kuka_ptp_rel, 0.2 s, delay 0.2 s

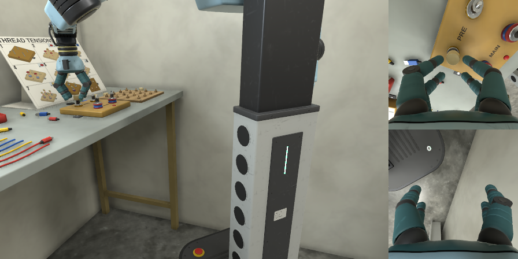R joints -12 5 -12 25 -52 -1 90, 134 -260 528, 22 -1 -98, 88 -42 20, 112, tips 19 -66 131, 19 66 131, -19 66 131, -19 -66 131. L joints -21 57 12 98 58 -84 71, 348 495 906, 0 0 -100, -33 -94 0, 33, tips 19 24 131, 19 -25 131, -19 -24 131, -19 24 131. Torso joints 829. Base. Camera -653 503 1076, 86 -40 -31, -42 -91 -1

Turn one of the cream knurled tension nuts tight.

L: PTP_REL {A1 3.47, A2 -5.48, A3 1.12, A4 0.32, A5 -5.26, A6 -4.45, A7 23.24}
L: GRIP(33.1)
